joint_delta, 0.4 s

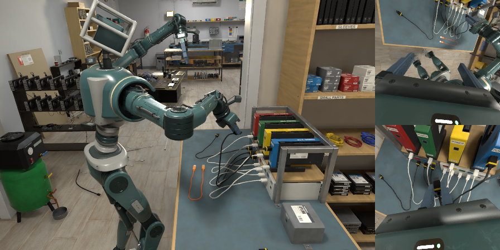R joints 77 92 -80 127 63 -61 47, 439 -399 1058, 60 -6 -80, -9 -100 1, 17. L joints 115 19 -75 69 -55 99 -153, 453 10 1330, -9 -43 -90, -59 -71 40, 110. Torso joints 459. Base. Camera -287 -1109 1514, 51 77 -39, 83 -56 -3

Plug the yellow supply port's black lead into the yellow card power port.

R534389414415318412796483 L497502499505499497501500 T502
